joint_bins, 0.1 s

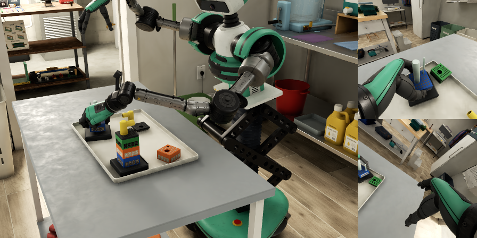R joints 110 44 -57 89 -111 101 -143, 579 -218 336, 0 0 -100, 100 0 0, 96, tips 15 -12 123, 21 106 124, 4 106 125, -13 107 122, -28 104 102. L joints 70 29 -46 71 73 -57 23, 684 76 57, -10 -55 -83, -98 20 -1, 50, tips 16 -12 124, 25 -77 125, 7 -77 125, -10 -43 56, -22 -42 51. Torso joints 181. Base. Camera 986 1453 685, -38 -83 -41, -91 42 -1

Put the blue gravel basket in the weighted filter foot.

128 128 128 128 128 128 128 255 128 128 128 128 128 128 128 128 128 128 128 128 128 128 128 127 128 128 128 128 129 127 92 128 127 127 128 128 128 128 129 127 128 128 128 128 128 128 128 128 128 128
